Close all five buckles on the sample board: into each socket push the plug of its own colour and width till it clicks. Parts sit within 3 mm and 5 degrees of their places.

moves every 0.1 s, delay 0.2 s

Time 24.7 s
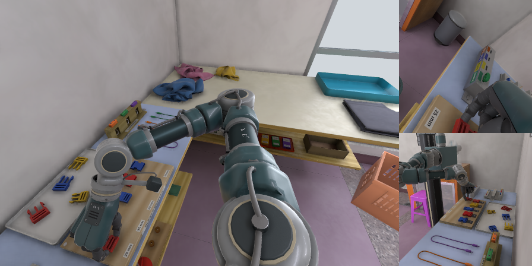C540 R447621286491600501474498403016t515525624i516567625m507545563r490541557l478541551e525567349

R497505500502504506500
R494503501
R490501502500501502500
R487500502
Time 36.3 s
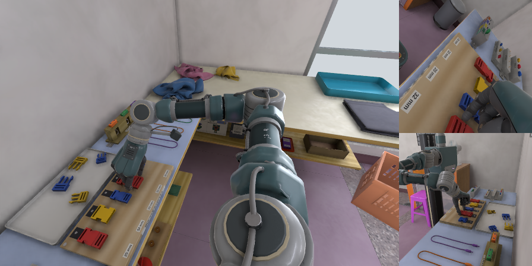C541 R449621330481598506472500404028t515516625i515572625m507545564r490542557l478541552e542564346

R526503512502501499500i500503500m500500506r500499503
R519508510502500499500m500500506r500497504l500500503
R507510505m500499505r500498504l500500502
R499509502501500500500
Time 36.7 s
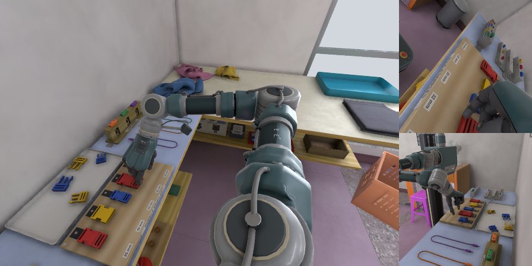C540 R457619335482598508471502404030t515516625i515577625m507545570r490541561l478539556e548561344

R492506501r500500502
R487503503r500500502l501500501
R483501504
R481501504r500501501e483502507
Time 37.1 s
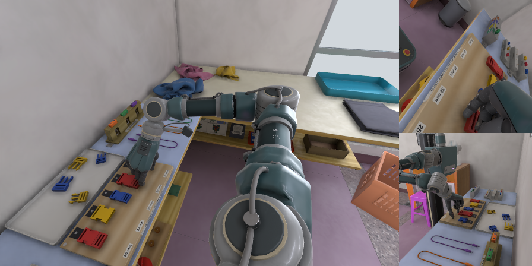C541 R457623336482598509471503404029t515516625i515577625m507543574r490540564l478540558e548562344

R483501504i497501500l500499501
R486501504i495502500
Ri493502500
Ri492502500
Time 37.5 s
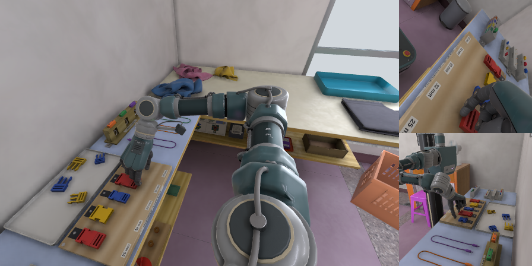C540 R452622337483598507473503404029t515516625i521576625m507543574r490540566l479539559e542563346

Ri491502500
R495501501t500501500i493502500
R505499498t500507499i494497499
R509492497502504502500t501513498i496490498m500500497r500500497l501501498
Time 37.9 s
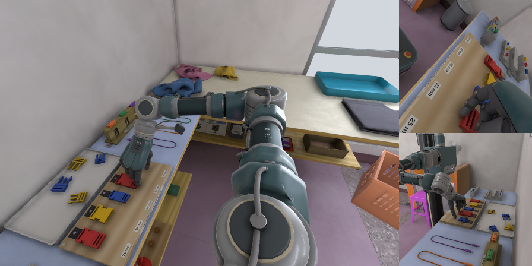C540 R452622337484598507474503403029t515516625i521576626m507543574r490540566l478539560e541563346

R504481498501505501500t501518497i499484497
R488478504500510499500t499497501i498502501m499500501r500500501l500500501
R469486512498519497500r500500502l500500502
R453494519496526496500
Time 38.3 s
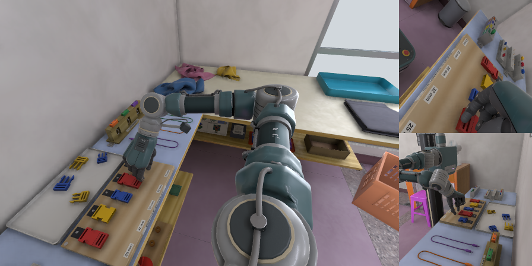C541 R456618337483598509470503405010t516530623i517565623m507543571r490540563l479540558e548561344

R447499522495529496500t500495500m500500501
R447500522495529496500
R447500521495530497500e462503506
R447500521495530498500e461502504
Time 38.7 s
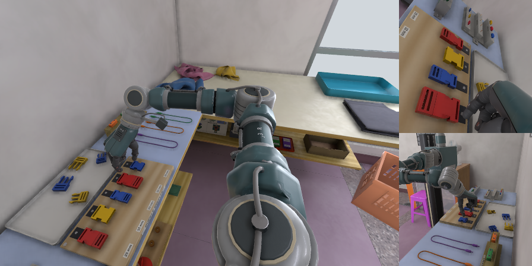C541 R438616345492599508439502421026t515519625i515575626m506543574r490540566l479539560e536564348

R448500522495530498500e461502502
R454501519495526499500e462502501
R462500515496521500500
R476500510497514500500
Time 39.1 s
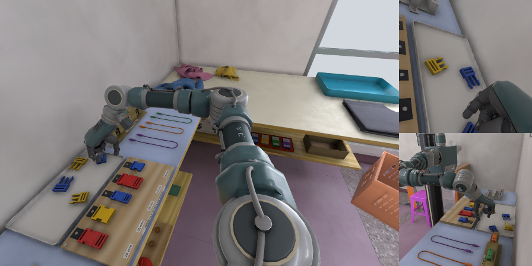C541 R417617353498600502413500451026t515518624i515576626m506543574r490540566l479539560e520565349

R489499504499507500500
hold
hold
hold
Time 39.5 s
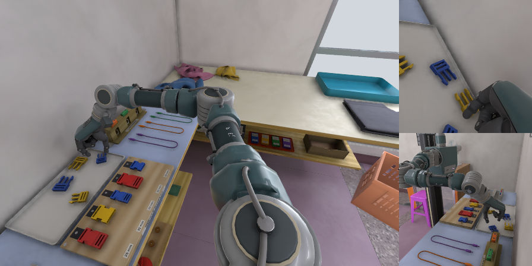C541 R409617357499600499406499466026t515518624i515576626m506543574r490540566l479539560e511565349

R501507499
R502515498501499499500
R502519498
R501517498
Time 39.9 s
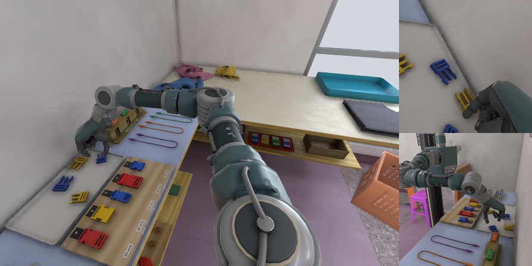C541 R409619357499600499406499466026t515518624i515576626m506543574r490540566l479539560e511565349

R500514499
R500512498
R500507498
hold
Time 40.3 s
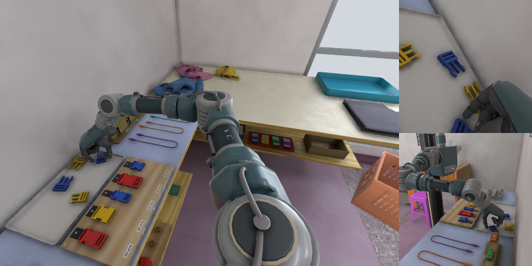C541 R409626357500600500406500465026t515518624i515576626m506543574r490540566l479539560e511568349

hold
R501502499t500506500i500493499
hold
hold
Rt500505500i500496500
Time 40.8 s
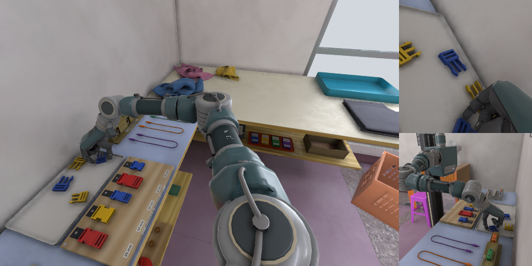C541 R409627357500600500406500465026t515518624i515575626m506543574r490540566l479539560e510569349

Rt500505500i500496500
R500501498
R501495498t500502500i500498500
R503487497t501508498i501493498m500500498r500500499l500500498
R510475496501497500500t501514497i502487497m500500497r500500497
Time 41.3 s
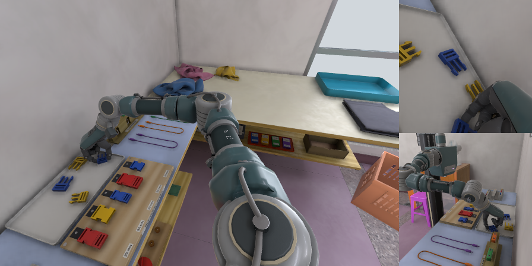C540 R409626357500600500406500465018t515523625i515568625m506543574r490540566l479539560e510569349

R520468493501493500500t501515496i502485496m500500497l501500497
R535476490500484501500t501516496i502484496m500500497r500500497e525490502
R549489487500476501500m500500497r500500497l501501497
R557498485499471500500m500500497
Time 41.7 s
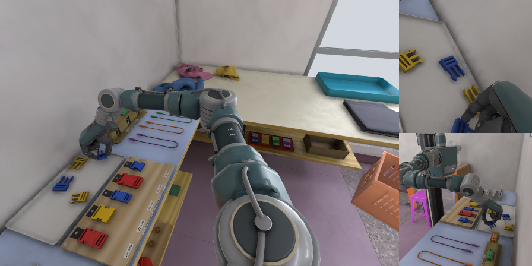C541 R413619356500600501408500461016t515524624i515567625m506543572r490540563l479539558e514566349

R558499484499469500500m500500497r500500497l500500498
R558500484499468500500m500500497r500500497l500500498
R558501484500468499500
R558501484500468499500m500500497r500501497l500501498
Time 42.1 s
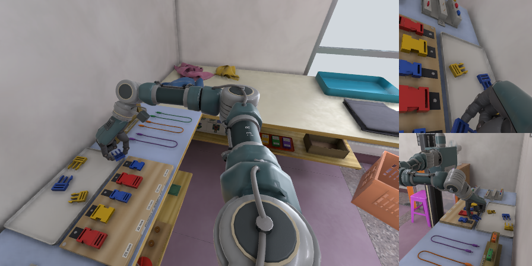C541 R433615351499600500427499431016t515525624i515567625m506543568r490540560l479540555e528564349

R554503485499470499500
R540511489499478499500e517495496
R523518493499487499500m500501498r499501499l500501498
R509515496
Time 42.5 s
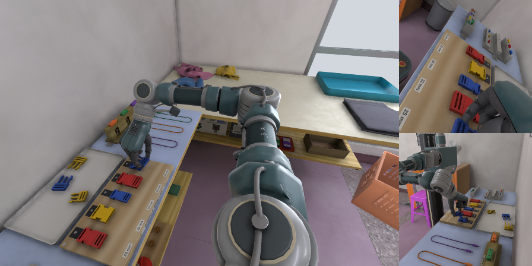C541 R456615345499600499462499407016t515525624i515567625m506543565r490541557l479541553e540563347

R503507498500498499500
Rm500501499r500502499
hold
hold
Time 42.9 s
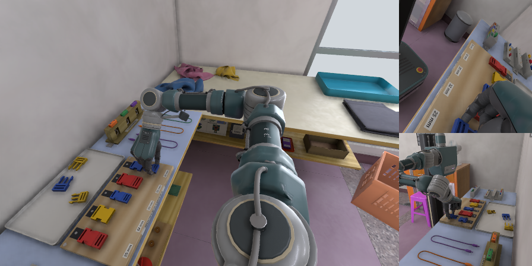C541 R462621343500600498473498404016t515525624i515567625m506544563r490542556l478542551e542563346

R497503499501503501500
R494506499501506502500
R492505500
R490501501
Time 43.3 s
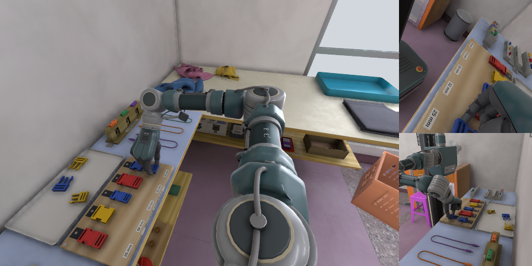C541 R461622343499600499471499404017t515525624i515567625m506545562r490543556l478542551e542563346

R488499502
R487499502
R487500502
R488500502
